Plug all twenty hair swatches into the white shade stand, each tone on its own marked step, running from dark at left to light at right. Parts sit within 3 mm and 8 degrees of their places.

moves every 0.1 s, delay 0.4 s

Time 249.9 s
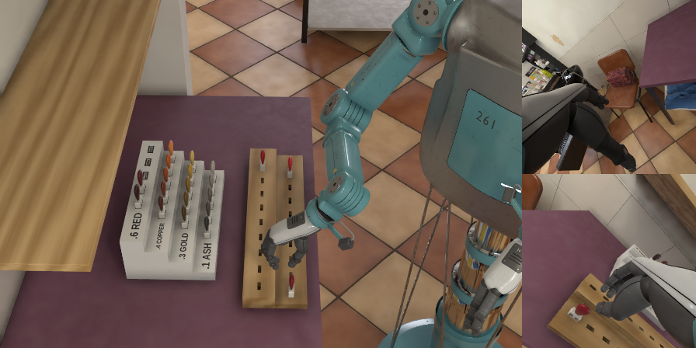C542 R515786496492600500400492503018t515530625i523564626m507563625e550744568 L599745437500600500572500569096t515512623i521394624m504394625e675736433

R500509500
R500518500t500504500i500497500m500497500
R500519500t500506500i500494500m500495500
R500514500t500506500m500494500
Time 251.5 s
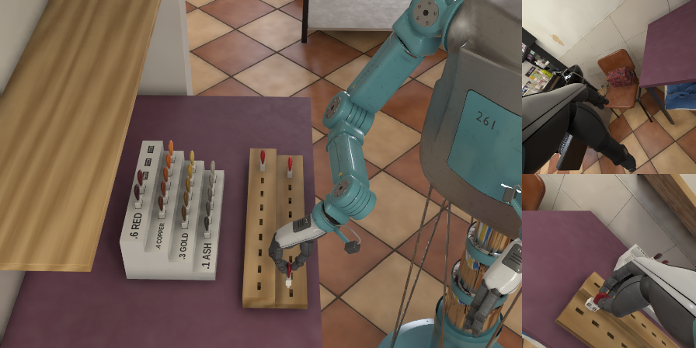C542 R515784496492600500400492503005t515537624i524557625m506557625e550744568 L599745437500600500572500569096t515512623i521394624m504394625e674737433

R462477532
R461479532
R461482532
R460484533
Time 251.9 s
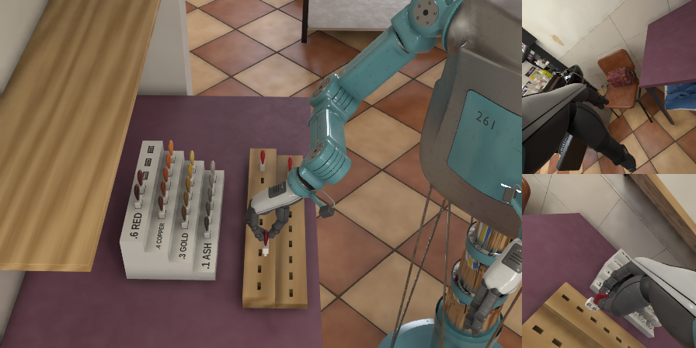C542 R502771507493600500400493503005t515537624i524557625m505557625e543739577 L599745437500600500572500569096t515512623i521394624m504394625e674737433

R460486533
R459487534
R459489533e492479520
R458491533
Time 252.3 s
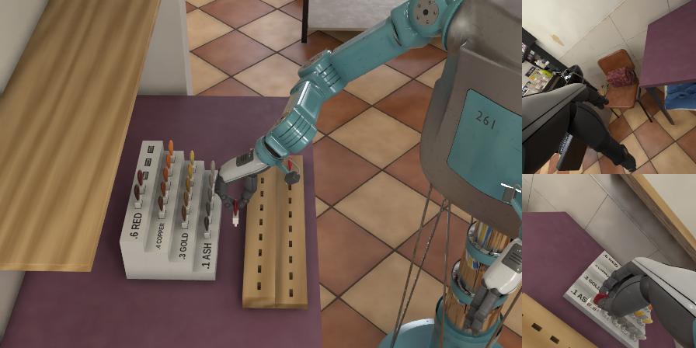C542 R486763521493600500400493503005t515537624i524557625m505557625e537730588 L599745437500600500572500569096t515512623i521394624m504394625e675736433

R458492533500500501500
R457494533
R457497532
R457500531
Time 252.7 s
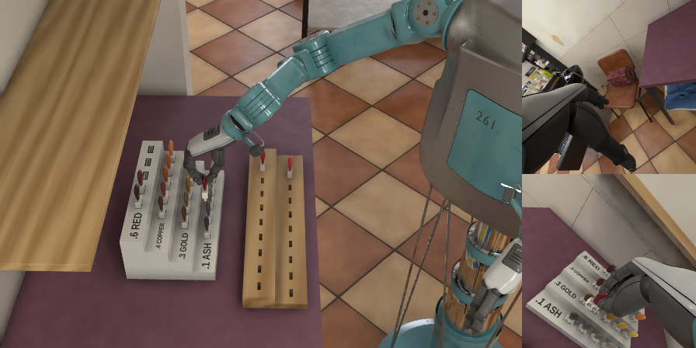C542 R468758535493600500400493503005t515537624i524557625m505557625e534722597 L599745437500600500572500569096t515512623i521394624m504394625e675736433

R458504529
R460507526
R468509519
R477510512
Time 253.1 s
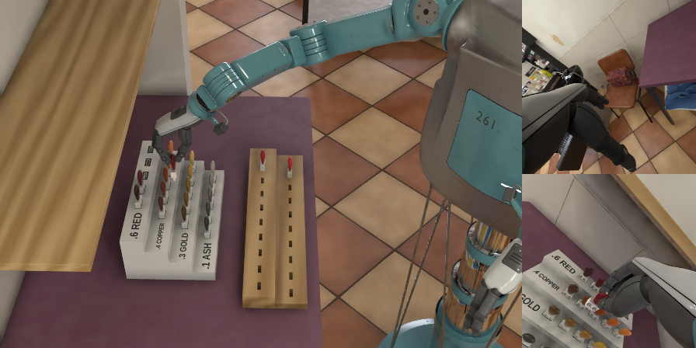C542 R450756549493600500400493503005t515537624i524557625m505557625e531716600 L599745437500600500572500569096t515512623i521394624m504394625e675737433

R488507505
hold
R500500500
hold
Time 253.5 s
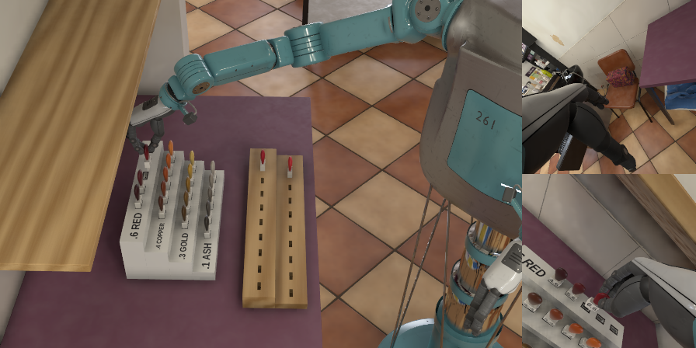C542 R435758559493600500400493503005t515537624i524557625m505557625e528714595 L599745437500600500572500569096t515512623i521394624m504394625e675737433

R500502500
R499509500500501499500
R499516500500502498500
R500517500i497489496
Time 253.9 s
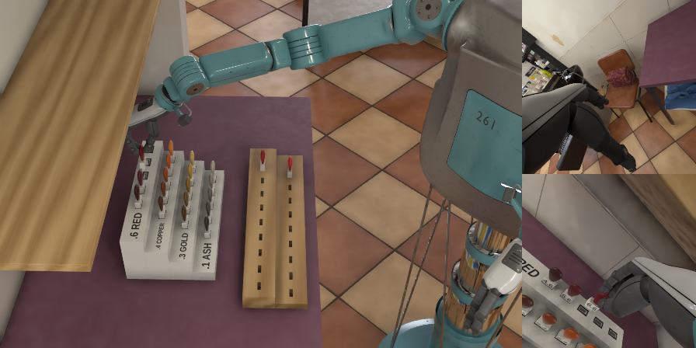C542 R433760560492600500400492502005t515537624i524557625m505557625e527713592 L599745437500600500572500569096t515512623i521394624m504394625e674737433

R500513500
R500508501
hold
hold
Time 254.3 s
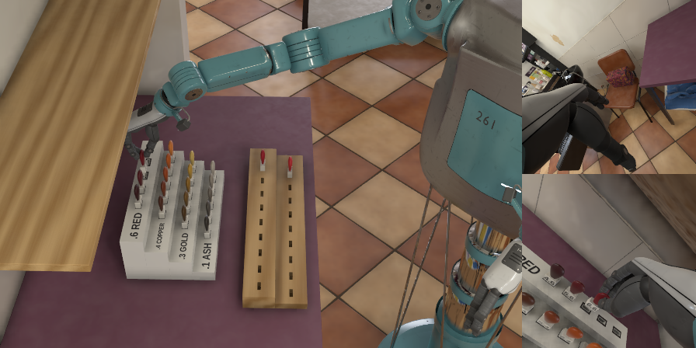C542 R433764560494600500400494504005t515537624i524557625m505557625e526714590 L599745437500600500572500569096t515512623i521394624m504394625e674737433

hold
R501506500t503520492i498488495
R502510500501499501500t503521492
R502514501
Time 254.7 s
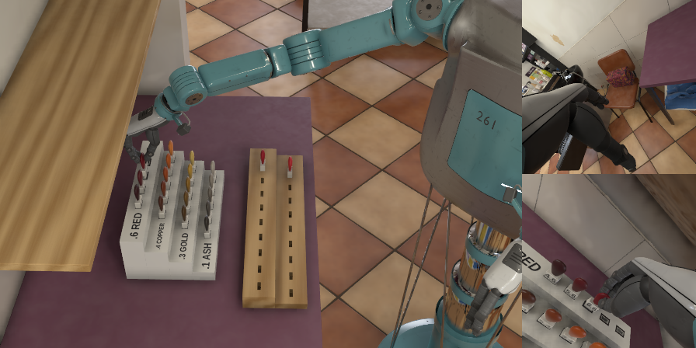C542 R433766560493600500400493504005t515537624i523557625m505557625e527715589 L600745437500600500572500569096t515512623i521394624m504394625e675737433

R502515502
R502514501
hold
hold
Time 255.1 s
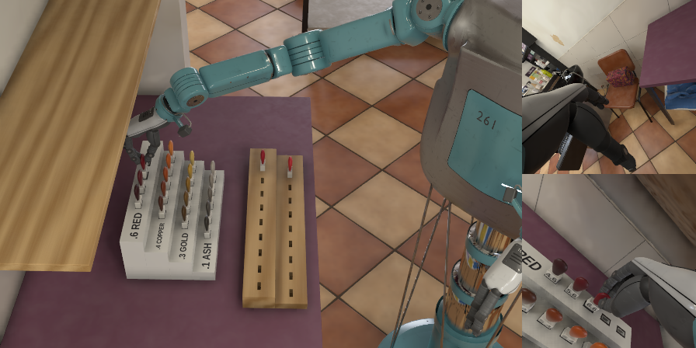C542 R433767560492600501400492503004t514537624i524556625m505557625e527716590 L600745437500600500572500569096t515512623i521394624m504394625e675737433

hold
R500507501t501511497i498494498m500495498
R500504501t500499500i500499500m500499500
R500502500i500501500m500501500
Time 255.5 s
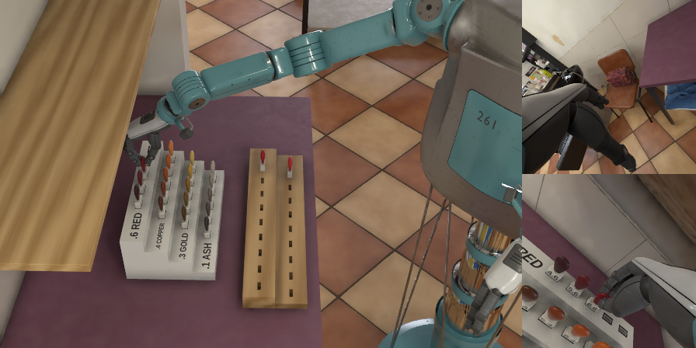C542 R433769560491600500400491503004t514537624i524556625m505557625e527717590 L600745437500600500572500569096t515512623i521394624m504394625e675737433

R500500500t500499500i500502500m500502500
R500490500t500499500i500502500m500503500
R503479502t500498500i500503500m500503500
R512474508t500496500i500504500m500503500
R524479515t501496500e510488540
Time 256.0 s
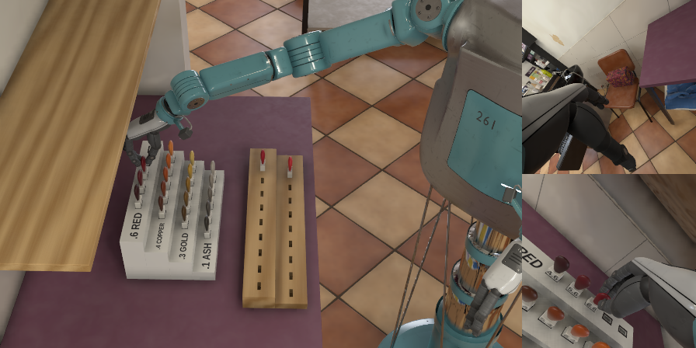C542 R433769560492600501400492503008t514535624i524558625m505558625e527716590 L599745437500600500572500569096t515512623i521394624m504394625e675737433

R535490522m501502500
R541501526
R539509523e519473547
R534512519m500501500
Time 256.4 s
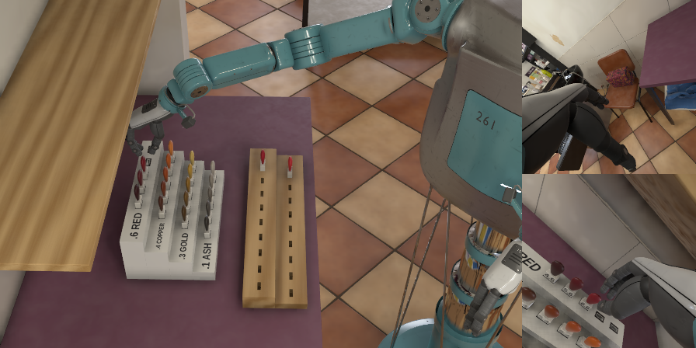C542 R436761562492600501400492503014t514533624i524561625m505561625e528715594 L599745437500600500572500569096t515512623i521394624m504394625e674737433

R531514517
R531514515500499499500e517489522
R532515515e527512520
R535518518500500499500e534523519
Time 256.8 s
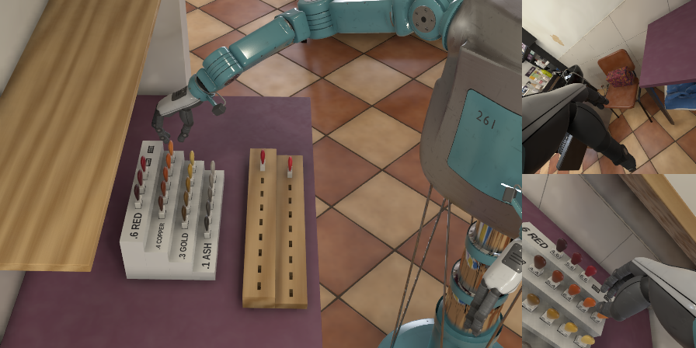C542 R452761572492600501400492503017t515531624i524563625m506563625e536706615 L600745437500600500572500569096t515512623i521394624m504394625e675736433

R539520520
R543521520
R547521519
R547520517
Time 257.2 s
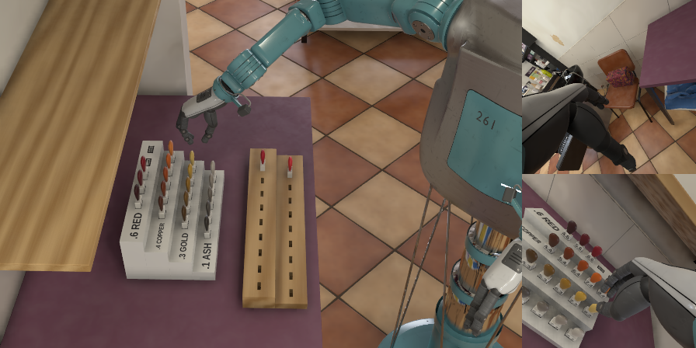C542 R464766577492600501400492502018t515531624i524563625m506563625e544702625 L599745437500600500572500569096t515512623i521394624m504394625e674737433

R546518514e544508513
R543515511e540504510
R535511507e534504506
R526507504e528508501
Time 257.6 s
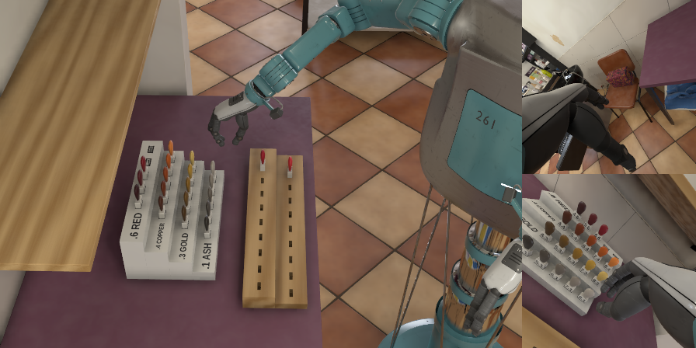C542 R484776586493600501400493503018t515531624i524563625m506563625e562711633 L599745437500600500572500569096t515512623i521394624m504394625e675736433

R513504501
hold
hold
hold
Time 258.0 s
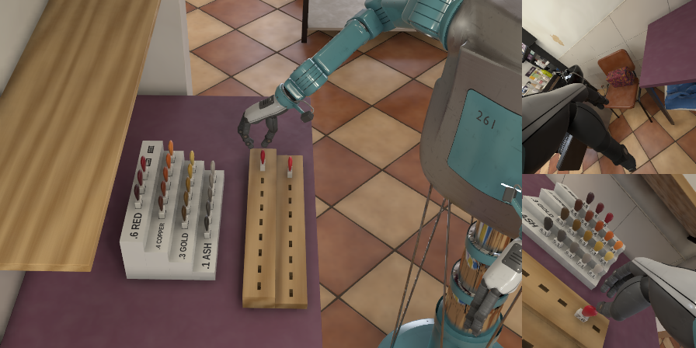C542 R501781590493600501400493503018t515531624i524563625m506563625e579714637 L599745437500600500572500569096t515512623i521394624m504394625e675736433

R501510500
R501518500t500503500i500497500m500498500
R500518500t500505500i500495500m500496500
R500513500i500495500m500496500
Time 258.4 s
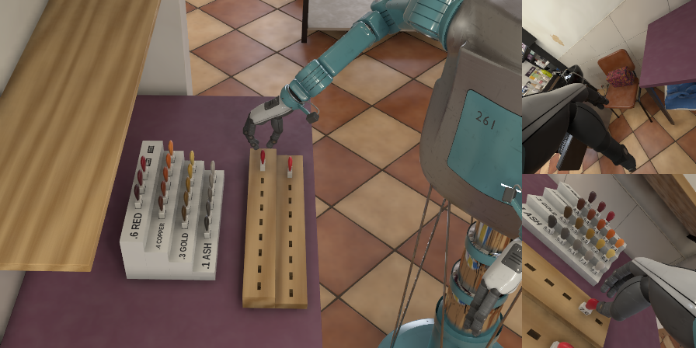C542 R502782590493600501400493503018t515531624i524563625m506563625e583715637 L599745437500600500572500569096t515512623i521394624m504394625e674737433

R500507500t500504500i500495500m500495500
Rt500504500i500495500m500495500
R500501500t500499500i500499500m500495500
R500499500t501505498i499498499m500499499
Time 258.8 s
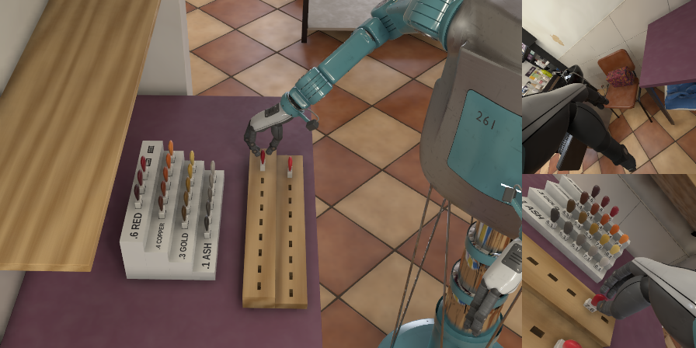C542 R503788590493600501400493503012t515534624i524560625m506561625e583718635 L599745437500600500572500569096t515512623i521394624m504394625e674737433

R500490500t502513496i498495498m500497498
R497479499t502520493i498492497m500494496
R489470497t502519493i498491496m499492496
R480466494t502519493i498489496m499491496e484494501
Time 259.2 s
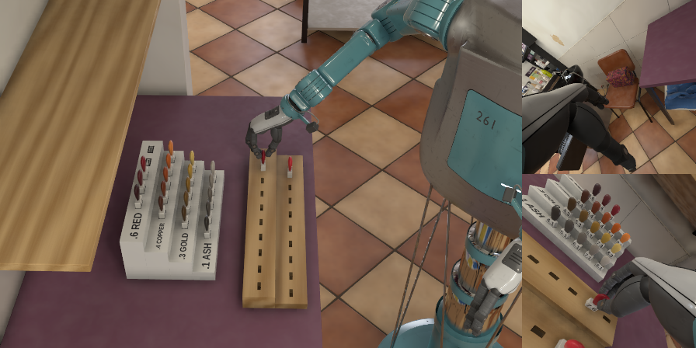C542 R503789590493600501400493503008t515534625i524557626m506557626e583719635 L599745437500600500572500569096t515512623i521394624m504394625e674737433

R470466491t502518493e474496497
R463467488e464493495
R458470487e457488493
R455473487e455486490
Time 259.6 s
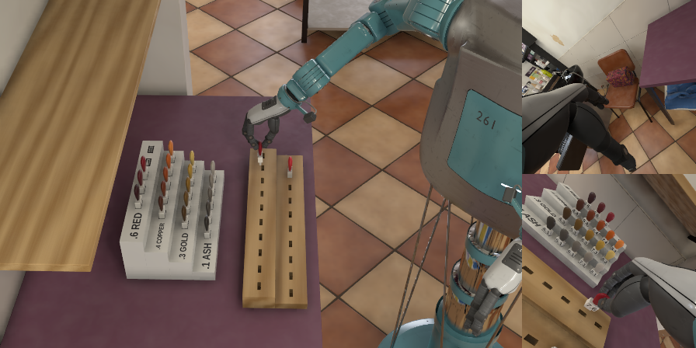C542 R500779590493600501400493503005t515537624i523557625m506558625e582716636 L599745437500600500572500569096t515512623i521394624m504394625e674737433

R454477486e455483488
R453480486500499501500e455479485
R452483485e455473482
R452486485
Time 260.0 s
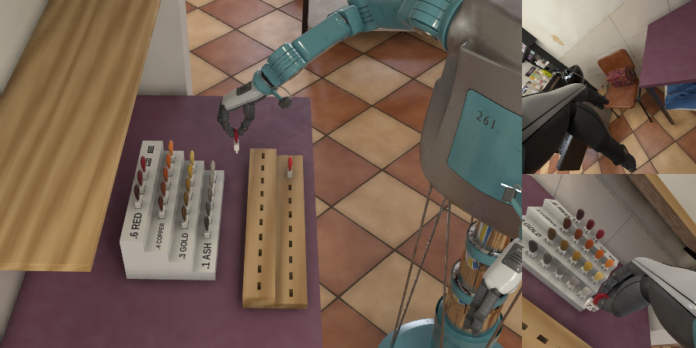C542 R484766585493600501400493503005t515537624i524557626m506557625e568713635 L599745437500600500572500569096t515512623i521394624m504394625e675736433

R460491488
R468495493
R473497496499501501500
R471498495e491529479
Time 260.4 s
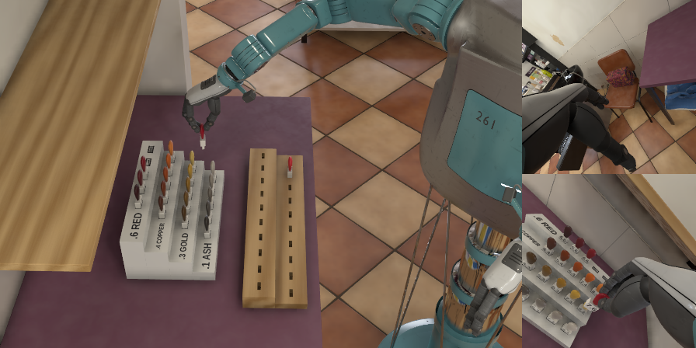C542 R464758579493600501400493502005t515537624i524557626m506557625e548704628 L599745437500600500572500569096t515512623i521394624m504394625e674737433

R465503491e489543466
R460506489
R465508490
R475509493
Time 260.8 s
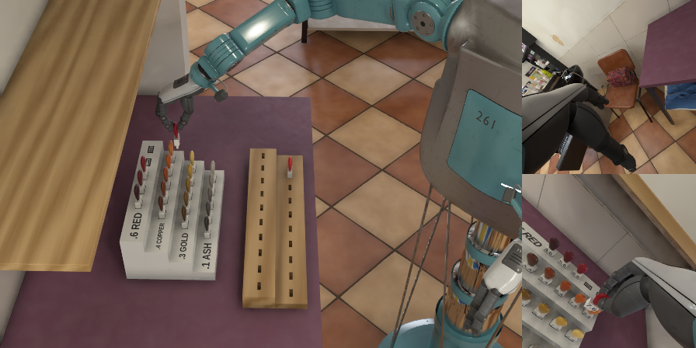C542 R450756576492600500400492503005t515537624i524557626m506557625e536695620 L599745437500600500572500569096t515512623i521394624m504394625e675736433

R488506497
R496502500
hold
hold
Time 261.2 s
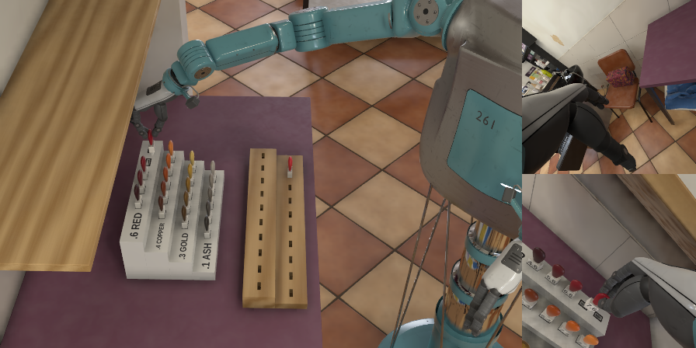C542 R437758573493600500400493503005t515537624i524557626m506557625e530709605 L599745437500600500572500569096t515512623i521394624m504394625e675736433

R499507500501504501500t501518493
R499515500501507501500
R499518499501506500500
R500514500
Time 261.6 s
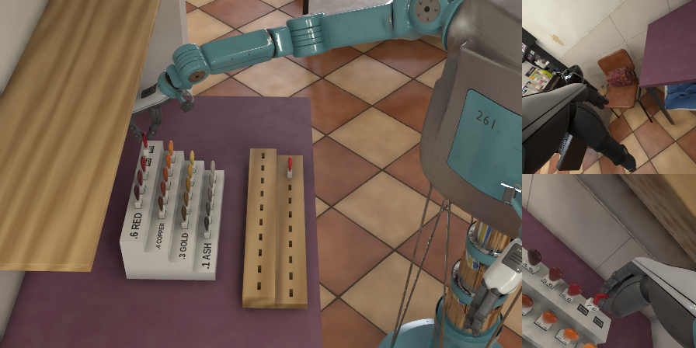C542 R433760572492600500400492503005t515537624i524557626m506557625e529711601 L599745437500600500572500569096t515512623i521394624m504394625e675736433

R500508500
hold
hold
hold
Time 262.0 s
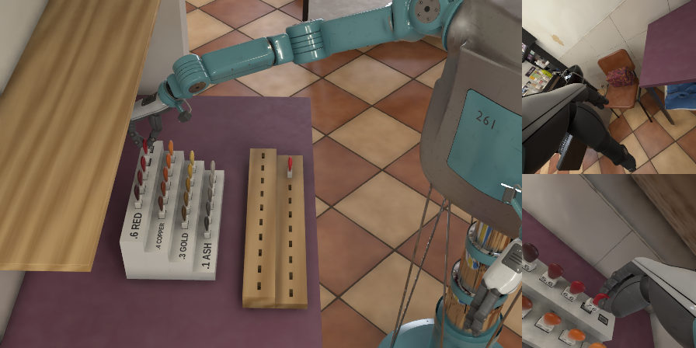C542 R433765572492600502401492510005t515537624i523556626m506557625e528713598 L599745437500600500572500569096t515512623i521394624m504394625e675736433

R501507500501501501500t502519492i498489495m500490495
R503511500501502502500t502520492
R503515501
R502516502i498489496
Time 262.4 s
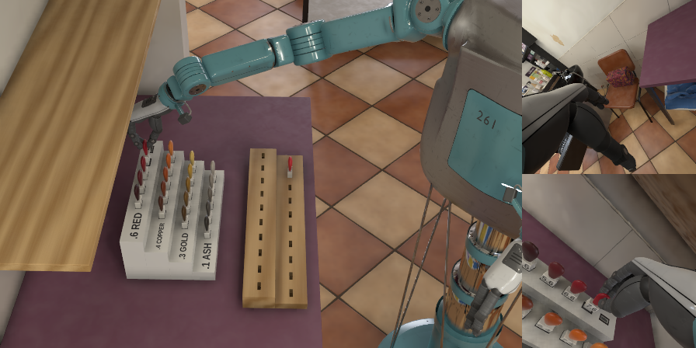C542 R433766572491600502401491510005t515537624i523556626m506557625e528714597 L600745437500600500572500569096t515512623i521394624m504394625e675736433

hold
hold
R501511501
hold
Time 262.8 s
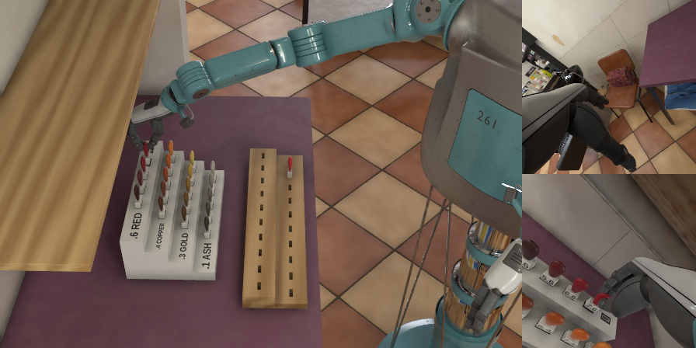C542 R433767572488599503401488512005t515537624i524556625m507558625e529715597 L600745437500600500572500569096t515512623i521394624m504394625e675736433

Rt502521492i497488496m499489495
R501511500t503523491i497488495m499488494
R501513500
Ri497487495m498488494
Rt503524490
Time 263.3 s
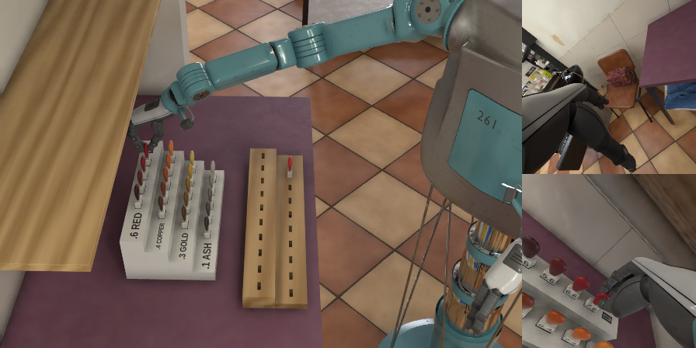C542 R433768572488599502401488512004t515538624i524556625m507558625e529715597 L600745437500600500572500569096t515512623i521394624m504394625e675736433

hold
hold
R501509501t503518493i498491496m500491496
R500505501t501506498i499497499m500497499
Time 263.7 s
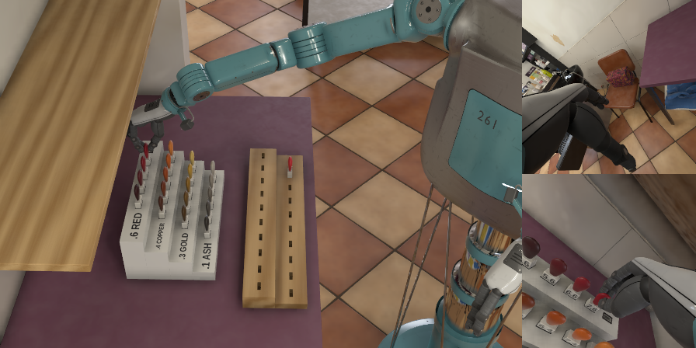C542 R433768572488599502401488512004t514538624i524556625m506558625e529715597 L600745437500600500572500569096t515512623i521394624m504394625e675736433

R500503500t500499500i500501500m500501500
R500500500t500499500i500501500
R501490500t500499500i500502500m500502500
R503479501t500498500i500502500m500502500
R514473505t500496500i500504500m500504500
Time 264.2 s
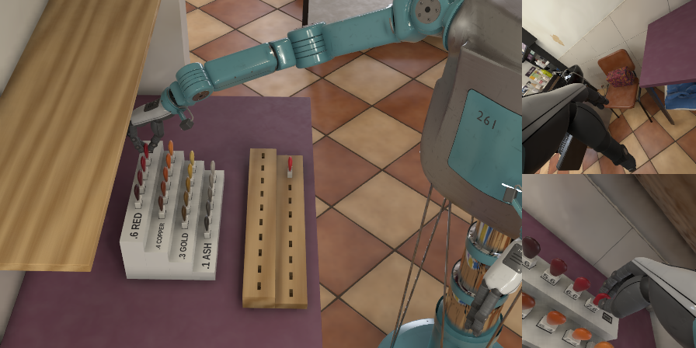C542 R433768572489599503401489512006t514537624i524556625m506558625e529715597 L600745437500600500572500569096t515512623i521394624m504394625e675736433

R527476509500499499500i500505500m500503500
R537485512500498499500t501497500e515471547
R542494513e513449548
R543501511499498500500m501500500e505423537
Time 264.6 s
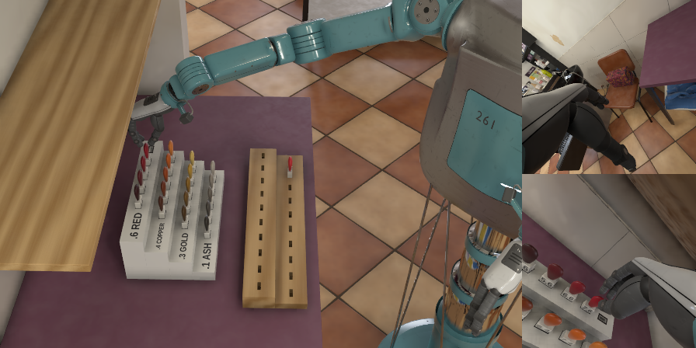C542 R434763572489599503401489512010t514535624i524559626m506560625e529714599 L599745437500600500572500569096t515512623i521394624m504394625e675736433

R541506508499498499500t501499501e495409513
R541510505e492419494
R544512510500499498500e499444494
R550517514499499497500
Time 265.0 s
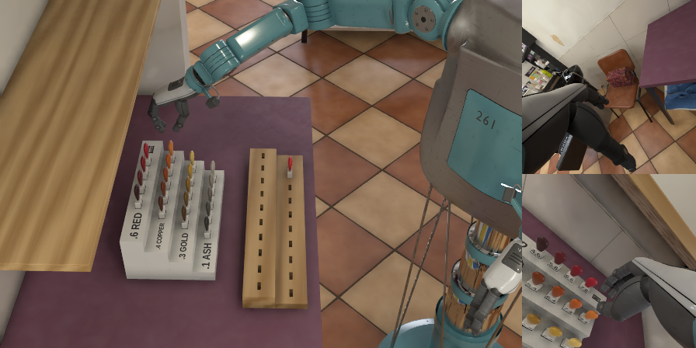C542 R450757577489599503401489510017t515531624i524563625m506563625e535701617 L599745437500600500572500569096t515512623i521394624m504394625e675737433

R552519515499499498500
R552521514499498499500
R550523511500498499500
R550524510500499498500
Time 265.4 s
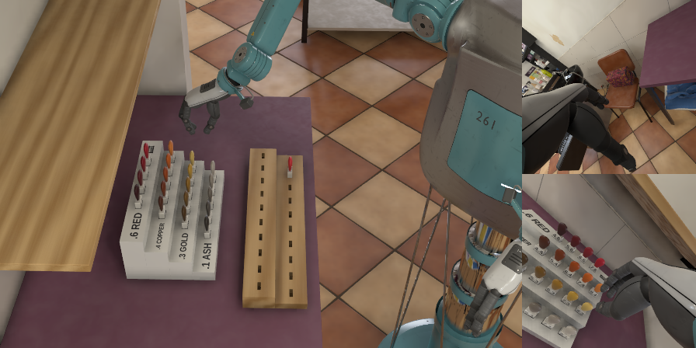C542 R465761580490599503401489508018t515530625i524563625m507563625e533670619 L599745437500600500572500569096t515512623i521394624m504394625e675736433

R550525509500499498500
R549525509500498499500
R547526507
R545526506499499499500
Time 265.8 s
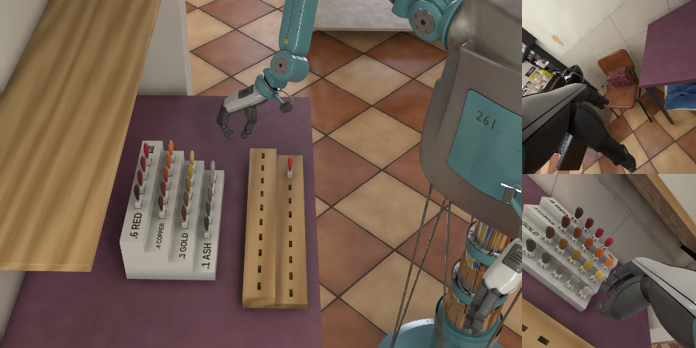C542 R489771586491600501401491505018t515530625i524563625m507563625e536665621 L599745437500600500572500569096t515512623i521394624m504394625e675736433

R538522504499499499500
R529517503
R516510501
R506504500
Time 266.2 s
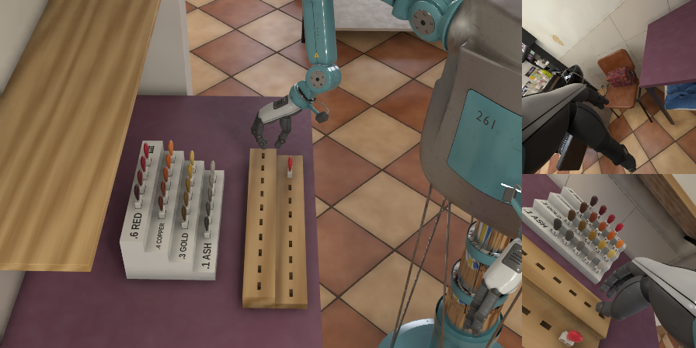C542 R510781589492600501400492503018t515530625i524563625m507563625e536671623 L599745437500600500572500569096t515512623i521394624m504394625e675736433

hold
hold
R500510500
R500518501t500504500i499497500m500498501
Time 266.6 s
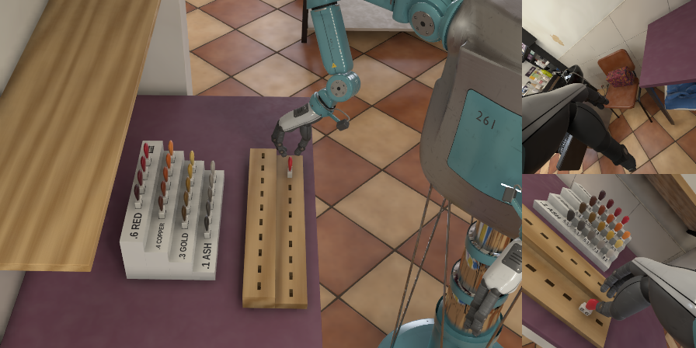C542 R520787590493600500400493502018t515530625i524563625m507563625e537679624 L599745437500600500572500569096t515512623i521394624m504394625e675736433

R500519501t500506500i499494500m500496501
R500513500t500506500m500495500
R500507500t500506500i500494500m500494500
Rm500494500
Rt500506498i500497499m499498499
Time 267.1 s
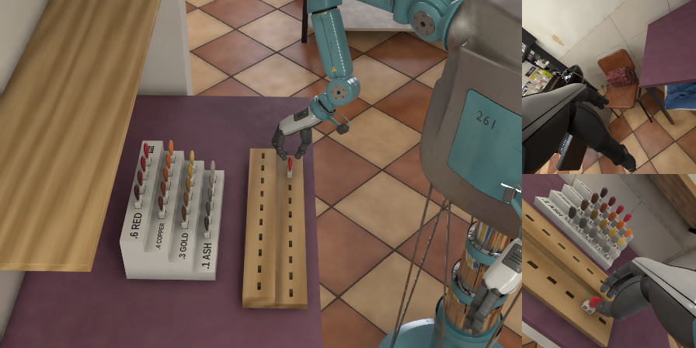C542 R520791590493600500400493502017t515531625i524563626m507563625e537683624 L599745437500600500572500569096t515512623i521394624m504394625e675736433

R500499500t501513495i499495498m499495497
R499489500t502520492i498492496m499492495
R497476500t502520492i498491496
R488465499t502520492i498489496m499490495
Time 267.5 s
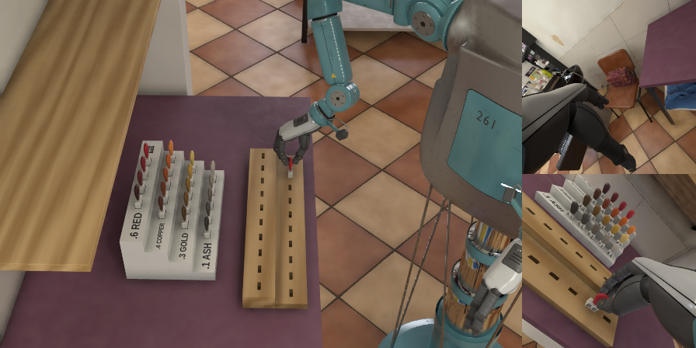C542 R520794590493600500400493502007t515535625i524557626m507558626e538686624 L599745437500600500572500569096t515512623i521394624m504394625e675736433

R477460498
R467460497
R460463496
R455468496
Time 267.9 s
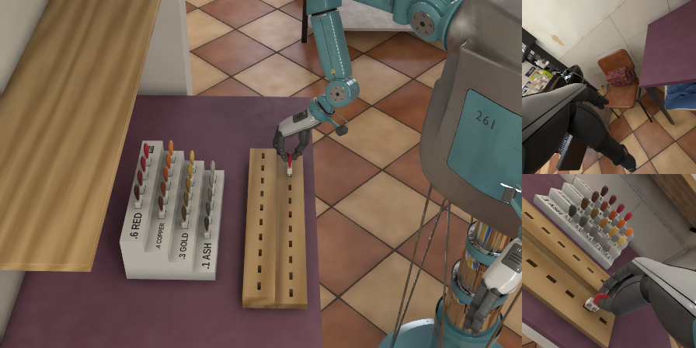C542 R520790590493600500400493502005t516537624i524557625m506558625e537681624 L599745437500600500572500569096t515512623i521394624m504394625e675736433

R452471496e501474490
R450475496e498480489
R449478496e495487488
R448481496500500501500e493493488
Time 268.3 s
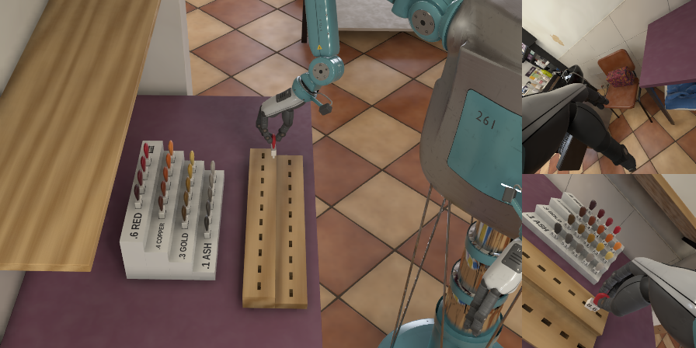C542 R507773589493600500400493502005t515537624i524557626m505557625e537663621 L599745437500600500572500569096t515512623i521394624m504394625e675736433

R447483496
R446487496
R445490497
R445493497e478506468
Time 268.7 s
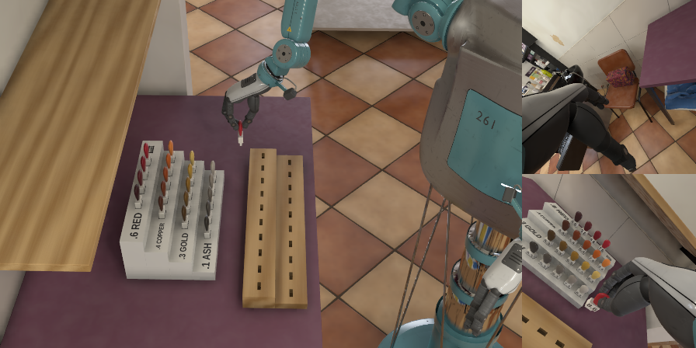C542 R486763587493600500400493502005t515537624i524557626m505557625e537654617 L599745437500600500572500569096t515512623i521394624m504394625e675736433

R445496497e475508459
R447501496
R451506497
R461510498
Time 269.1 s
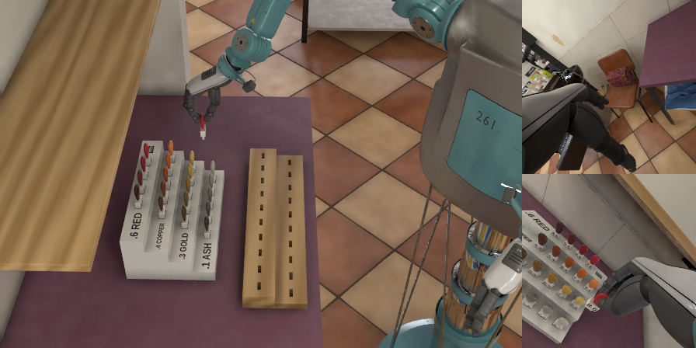C542 R464757586493600500400493502005t515537624i524557626m505557625e531655609 L599745437500600500572500569096t515512623i521394624m504394625e674737433

R472510499
R485506500
R495502501
Ri497488496
